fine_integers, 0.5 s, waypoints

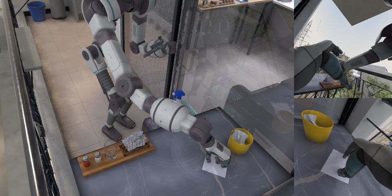R 1000 -356 747, -1 6 -100, 97 23 0, 31, tips 21 22 154, 22 93 155, 9 54 92. L 347 -57 1002, -31 -94 -16, -59 32 -75, 119, tips 21 14 152, 30 -130 154, 6 -130 154. Base. Camera 1095 -1163 1767, -42 63 -65, 80 59 5
99990,-35646,74708,-19276,-24284,-593,3071,2104,2244,15352,2153,9301,15454,886,5408,9249,34668,-5740,100249,3951,-19596,14850,11900,2139,1358,15192,2987,-12966,15358,577,-13017,15446,0,0,0

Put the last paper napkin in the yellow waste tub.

99984,-35669,73756,-19286,-24283,-595,1977,2112,2866,15307,2192,8478,15461,883,5449,9220,34659,-5753,100250,3950,-19597,14849,11900,2133,1348,15194,2993,-12955,15362,578,-13005,15449,-2,-7,0
